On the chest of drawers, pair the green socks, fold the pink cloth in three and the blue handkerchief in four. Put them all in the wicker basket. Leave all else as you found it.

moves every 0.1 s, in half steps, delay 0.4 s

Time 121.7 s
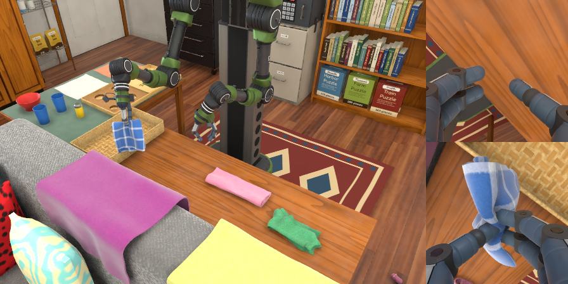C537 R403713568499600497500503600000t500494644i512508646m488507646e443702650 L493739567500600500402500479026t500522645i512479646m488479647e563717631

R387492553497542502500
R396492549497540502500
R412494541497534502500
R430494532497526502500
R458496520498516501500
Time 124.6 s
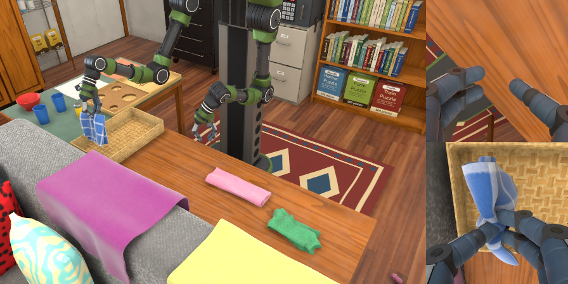C537 R365718586497600496550505587000t500494644i512508646m488507646e432701657 L493739567500600500402500479026t500522645i512479646m488479647e563717631

R576542606483506511500
R576546606476506515500
R572562599471508521500
R568574592466508524500
R560582580462506526500
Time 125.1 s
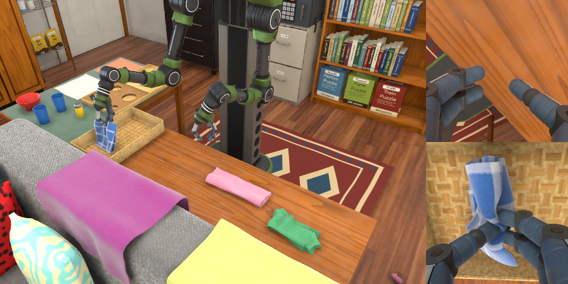C537 R375737600496600495553506584000t500494644i512508646m488507646e447711672 L493739567500600500402500479026t500522645i512479646m488479647e563717631

R551582569463504524500
R540572555468504520500
R528558541476504518500
R516536525
R507520515493502507500
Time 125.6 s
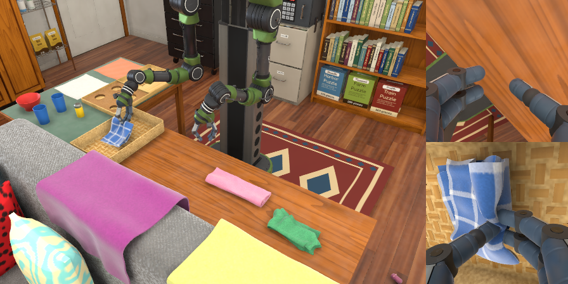C537 R389750619481595474554532578000t500494644i512508646m488507646e477716698 L493739567500600500402500479026t500522645i512479646m488479647e562717631

hold
hold
hold
hold
hold
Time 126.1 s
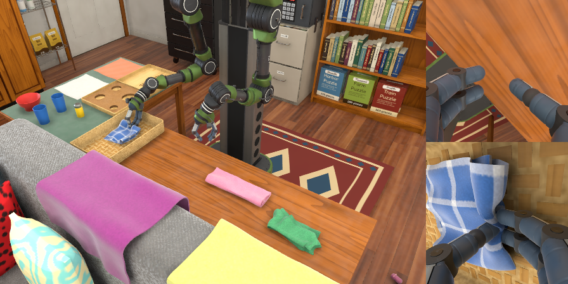C537 R394761627470587460551550570000t500494644i512508646m488507646e493713707 L493739567500600500402500479026t500522645i512479646m488479647e562717631

hold
hold
hold
hold
R503498501
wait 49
Rt500505498i500496498m500494498
Rt500497500i500503499m500502499
Rt500487501i500510500m500511500
Rt500484502i500513501m500514501
Rm500512501
hold
hold
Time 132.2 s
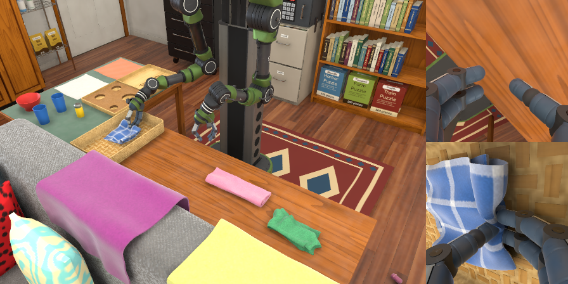C537 R394761627470586460551551570003t500490644i512511645m488509646e493713707 L493739567500600500402500479026t500522645i512479646m488479647e562717631

Ri500503501m500504501
R501486502m500504501 L504498500
R501458502i500504501 L513498494
R505426497502498499500 L522498486500498500500
R514398489503494501500i500501500m500499500 L535500478
R536400468508488502500i500499500m500499500 L545500469500496500500
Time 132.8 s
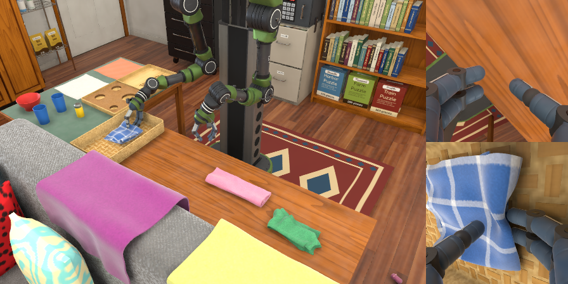C537 R394761627470586460551550570025t500478646i512520646m488520646e493713707 L493739567500600500402500479026t500522645i512479646m488479647e562717631

R565422445515478505500 L555498463
R587454424519470507500 L560498460499496498500
R599478414520464506500 L560498460497496499500
R604490410522462505500 L560498460498496501500
R606496409521460503500 L558498461500496500500
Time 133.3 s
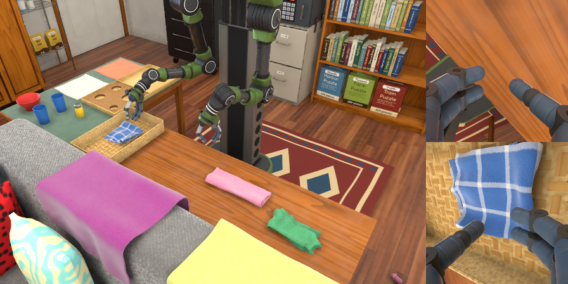C537 R398745624471587461547549573026t500478646i512522647m488521647e493713708 L499739563500600500403500477026t500522645i512479646m488479647e562717631

R608496408521460503500 L560500460500496500500
R608498408521460503500 L557500459499496498500
R608498408521460503500 L558500461499496498500
R607498407520458502500 L558498461499496498500
R607498407519458500500 L560498460500496500500
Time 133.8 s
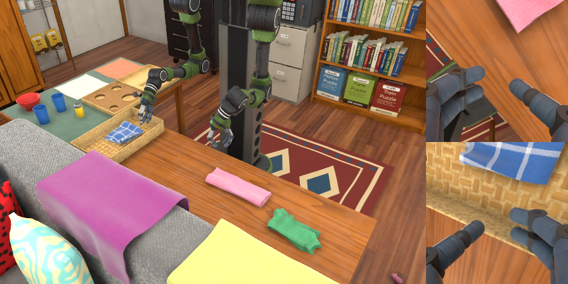C537 R418741606476592468524537590026t500478646i512521647m488521647e483714710 L511739554500600500403500475026t500522645i512479646m488479647e561717631

R608498408519458500500 L558498461500496500500
R608498408518458498500 L558498461500496500500
R608498408518458498500 L558498461500496500500
R608496408517456497500 L558498461500496500500
R608496408517456497500 L558498461499496498500
